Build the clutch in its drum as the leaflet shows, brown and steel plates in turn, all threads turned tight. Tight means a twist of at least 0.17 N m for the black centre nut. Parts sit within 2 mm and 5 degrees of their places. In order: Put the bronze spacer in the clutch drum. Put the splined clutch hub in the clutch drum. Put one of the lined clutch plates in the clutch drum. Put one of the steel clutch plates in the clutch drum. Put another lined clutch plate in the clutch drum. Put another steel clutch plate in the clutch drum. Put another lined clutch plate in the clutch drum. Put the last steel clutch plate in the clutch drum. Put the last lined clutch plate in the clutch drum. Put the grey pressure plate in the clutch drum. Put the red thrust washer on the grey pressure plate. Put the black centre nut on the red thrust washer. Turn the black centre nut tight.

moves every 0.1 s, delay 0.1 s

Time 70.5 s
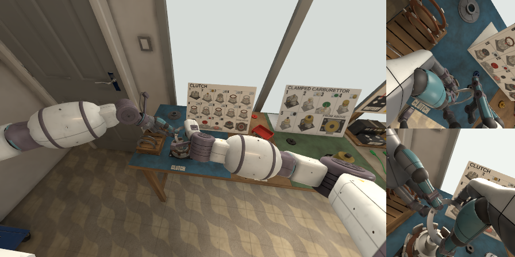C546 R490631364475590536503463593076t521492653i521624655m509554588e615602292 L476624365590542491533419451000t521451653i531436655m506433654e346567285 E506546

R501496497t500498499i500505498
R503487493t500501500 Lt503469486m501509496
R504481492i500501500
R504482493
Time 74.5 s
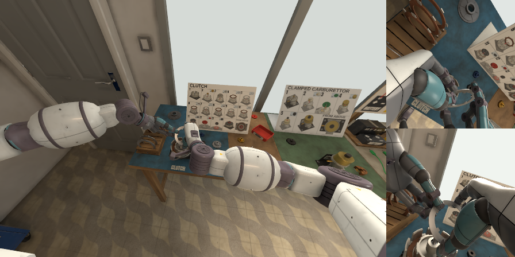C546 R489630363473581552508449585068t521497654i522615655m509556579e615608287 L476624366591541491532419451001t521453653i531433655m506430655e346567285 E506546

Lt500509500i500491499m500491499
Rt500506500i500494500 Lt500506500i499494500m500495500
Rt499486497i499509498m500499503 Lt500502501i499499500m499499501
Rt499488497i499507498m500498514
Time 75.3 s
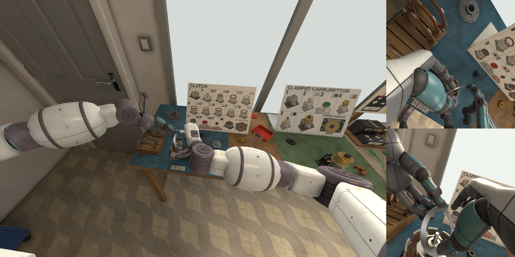C546 R489630363473581552508448585057t521502653i521606655m509554592e615608287 L476624366591541491532419451016t521461653i530424655m506423655e346567285 E506546

R500494497496501498500t500496500i500512500
R499492495493502496500t500491500i500515500 L496498500
R496494496489502495500t500490500i500507501 L483492502
R494499498485503493500t500491499i500510499e482489522 L471488503501501501500
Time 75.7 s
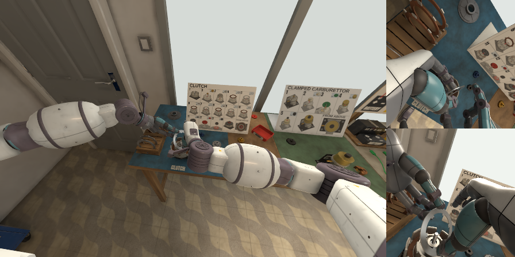C546 R489628361476585546508454589069t521497653i521619654m509554592e614607289 L474623366591541491532419451016t521461653i530424655m506423655e346567285 E506546

R492501499483503492500e477487526 L468486503505503503500
R491501499482503492500 L471488503509506506500
R492502499482503492500 L477492503512509508500
R493501500483503492500 L483493503513510509500
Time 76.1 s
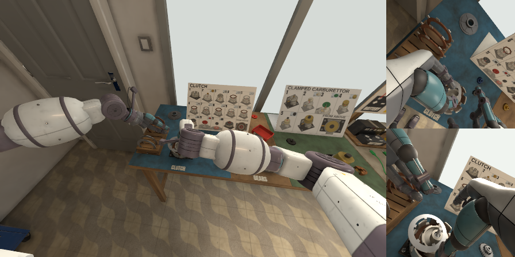C546 R486629360487596525508476597079t521490653i521626654m509554592e606603298 L462618367587547490534426443016t521461653i530424655m506424655e341562278 E506546

R493501500484503492500 L485495502514510510500
R493501499486503492500 L485495502514509510500
R494501499489502494500e481492514 L484495501514509509500
R497500500493501496500 L484495501514509509500
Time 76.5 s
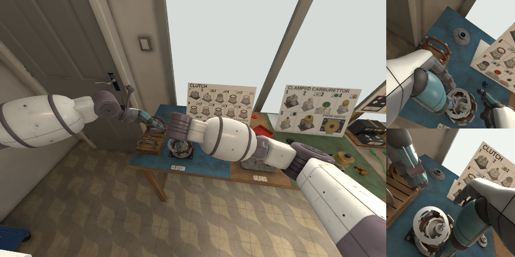C546 R484630359498600505511496599080t521490652i521627654m509554592e595600306 L455616368578561489534444425016t521461653i530424655m506424655e339559274 E506546

R499500500 L485495501514510509500
L486495501514510510500
L486495501514509510500
L485495501514509509500
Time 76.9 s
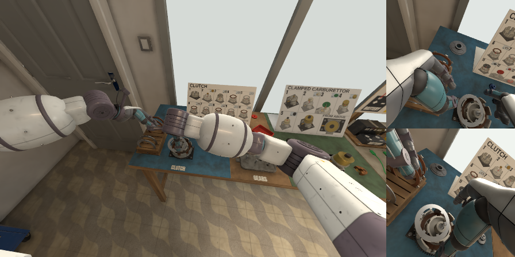C546 R484630358500600500511500599080t521490652i521627654m509554592e592599308 L448615368567574492529465411016t521461653i530424655m506424655e336556270 E506546

L484495500514509509500
L485495500514510509500
L485496500514510509500
L485496500513510509500
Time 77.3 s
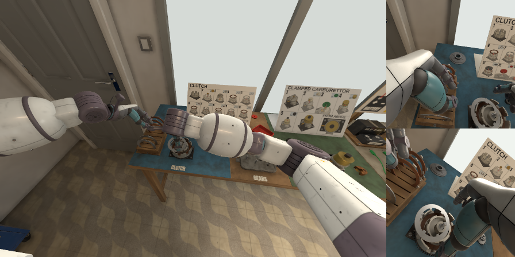C546 R484630358500600500511500599080t521490652i521627654m509554592e592599308 L441613369556583500519487403016t521461653i530424655m506424655e334553264 E506546

L485496500513509509500
L485496501514509509500
L485497500514509509500
L485496500514510509500
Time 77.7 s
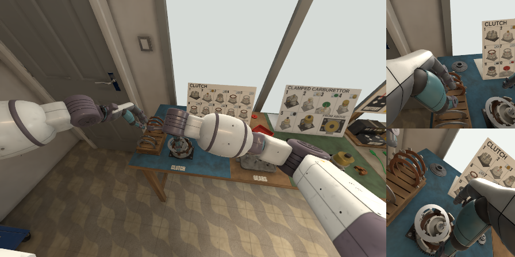C546 R484630358500600500511500599080t521490652i521627654m509554592e592599308 L434612369545589510506508400016t521461653i530424655m506424655e331550258 E506546

L485496500514510509500
L485496500514509509500
L485497500514509509500
L485497500514510509500
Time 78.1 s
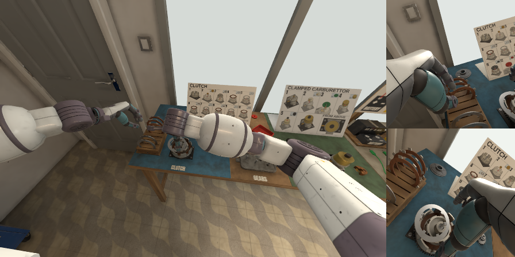C546 R484630358500600500511500599080t521490652i521627654m509554592e592599308 L428610370534591522490527404016t521461653i530424655m506424655e329547251 E506546

L484497500514510509500
L484497500514509509500
L484497500513509509500
L486498500512508508500
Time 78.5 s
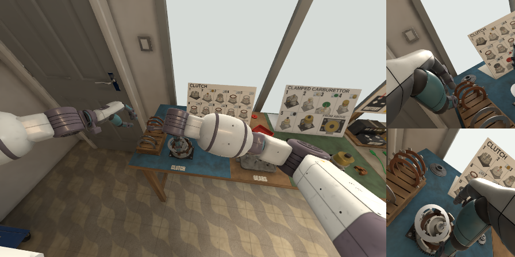C546 R484630358500600500511500599080t521490652i521627654m509554592e592599308 L421608371526589537472543414016t521461653i530424655m506424655e328543245 E506546

L490499500509506506500
L494500500506504504500
L497499500
hold
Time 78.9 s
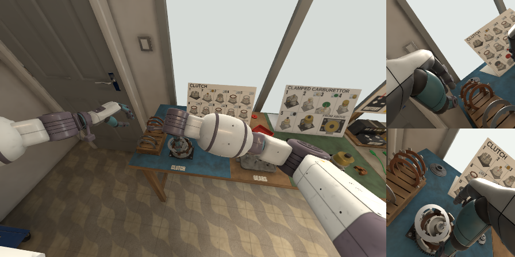C546 R484630358500600500511500599080t521490652i521627654m509554592e592599308 L417608371522587545461550422016t521461653i530424655m506424655e327541241 E506546

L500500500
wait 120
Rt500499500
Ri500501500
Rt500498500i500502500
Rt500498499i500502499
Rt501498499
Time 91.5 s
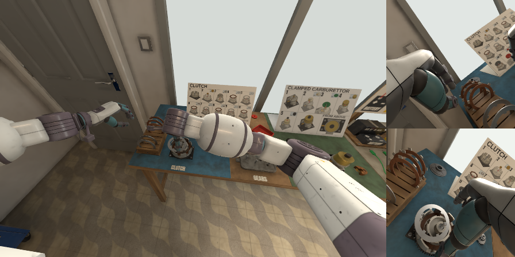C546 R484630358500600500511500599082t521488652i521628653m509554592e592599308 L417608371522587545462550422016t521461653i530424655m506424655e327541241 E506546

hold
hold
hold
hold
R498502501500505500500t499505502i500493502
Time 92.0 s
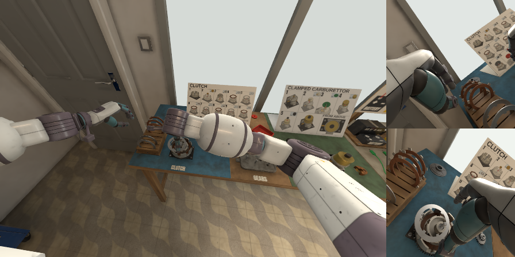C546 R484630358500600500511500599085t522486651i521629652m509554592e592599308 L417608371522587545462550422016t521461653i530424655m506424655e327541241 E506546

R497505502500510500500t499508502i500488502
R495509503500513500500t500510501i500487501
R494509503501514500500t500510500i500488500
R495507502501511499500t500510499i500490500
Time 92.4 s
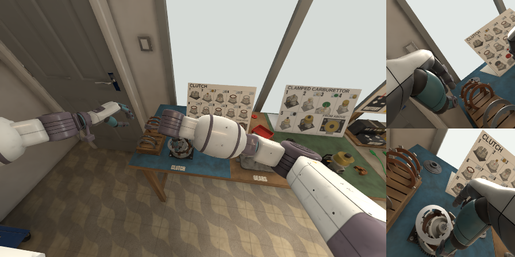C546 R482633359500600500525500597068t521496654i521615654m509554592e588601308 L417608371522587545462550422016t521461653i530424655m506424655e327541241 E506546

R497504501500507499500t500510500i500490501
R499502500500504499500t500510500i500490500
Rt500511500i500489500
Rt500511500i500489500
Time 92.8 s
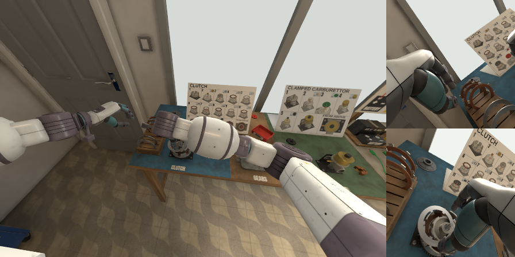C546 R481634360500600501534499594048t521509653i521602655m509554592e582604309 L417608371522587545462550422016t521461653i530424655m506424655e327541241 E506546

Rt500510500i501489500
Rt500510500i501490500
Rt500510500i501495500
Rt500509500i500496500
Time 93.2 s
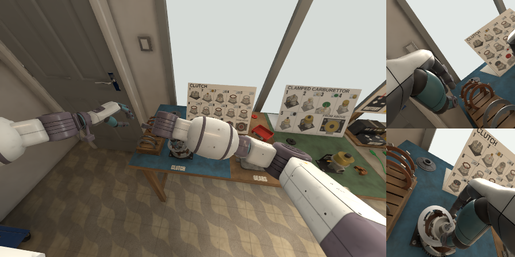C546 R481634360501600501534499594029t521522653i522589655m509554592e582604309 L417608371522587545462550422016t521461653i530424655m506424655e327541241 E506546

Rt500501500i500496500
Ri500499500
Rt500501500i500499500
Ri500498500
R500501500t501508499i501492499m500500498
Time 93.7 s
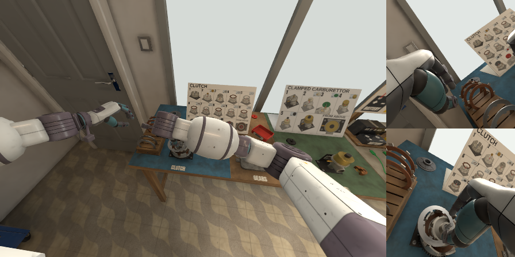C546 R481634360501600501534499594024t521526653i522586655m509554592e582604309 L417608371522587545462550422016t521461653i530424655m506424655e327541241 E506546

R500506500t500503500i500501500m500500501
R500511500e502502498
R500512500e503502498
R500509501
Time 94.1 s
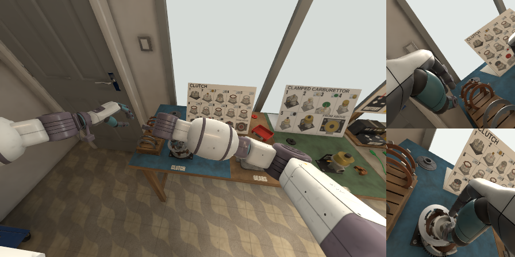C546 R481637360501600501534499594018t522530653i523585655m509554593e582605308 L417608371522587545462550422016t521461653i530424655m506424655e327541241 E506546

hold
R500502500
hold
hold
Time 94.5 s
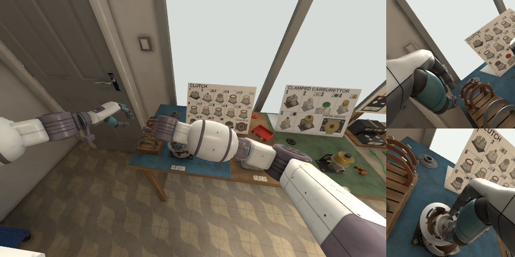C546 R481639360501600501534499594020t521530653i523586655m509554593e582605308 L417608371522587545462550422016t521461653i530424655m506424655e327541241 E506546

hold
R500501500
R500502500
R500503500
R500503500
R499503500
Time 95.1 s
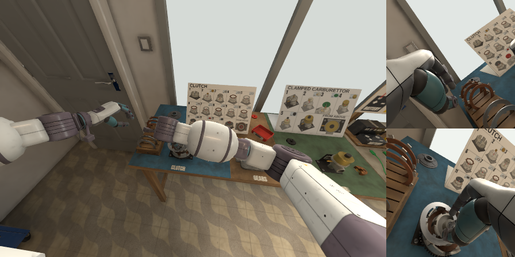C546 R481640360501600501534499594020t521530653i523586655m509554593e583605307 L417608371522587545462550422016t521461653i530424655m506424655e327541241 E506546

R499503500
R500503500
R500503500
R500503500
